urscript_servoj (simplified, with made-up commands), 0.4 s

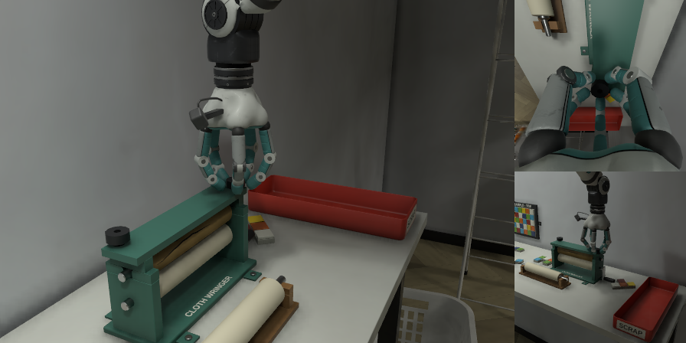R joints 11 50 81 0 49 45, 680 -115 151, 0 0 -100, 57 -82 0, 35, tips 0 -26 147, 24 -8 146, 15 21 147, -15 21 146, -24 -8 146. Torso joints 793. Camera 327 531 409, 41 -85 -32, -90 -44 0
servoj([0.1858, 0.8699, 1.4108, 0.0035, 0.8552, 0.7771])
rq_move(198)
set_thumb([0.000, -0.026, 0.147])
set_index([0.024, -0.008, 0.146])
set_middle([0.015, 0.021, 0.147])
set_ring([-0.015, 0.021, 0.146])
set_little([-0.024, -0.008, 0.146])
set_torso([0.793])

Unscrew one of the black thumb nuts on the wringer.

servoj([0.1845, 0.8703, 1.4090, -0.0009, 0.8597, 1.6098])
set_ring([-0.015, 0.020, 0.146])
